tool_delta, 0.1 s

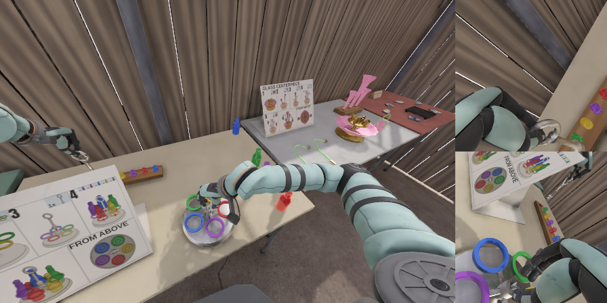R -38 464 244, -2 100 2, -92 -3 39, 18, tips 13 23 105, 20 53 105, 5 55 105. L -463 353 351, 0 100 1, 13 1 -99, 0, tips 13 -33 103, 14 -41 105, 5 -37 54. Base. Head -18 35. Camera 571, 3 68 73, 100 -5 0

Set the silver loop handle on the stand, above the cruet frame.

R496481489492501493494t499504500i500498500m500499500 L550514484499501519501t501491497i502509496m500499499 B500500500
